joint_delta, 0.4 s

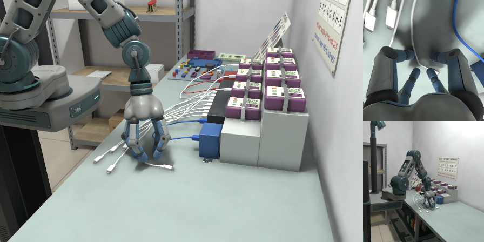R joints 73 -97 26 125 19 25 26, 449 -117 827, 17 -25 -95, 96 -16 21, 47, tips 0 -41 157, 33 0 157, 0 24 158, -25 0 158. Torso joints 571. Base. Camera 743 -795 1276, -26 86 -44, 96 28 -1

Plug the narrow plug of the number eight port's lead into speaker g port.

R500498481506512506483493t500508502i503500501m500501500r500500500
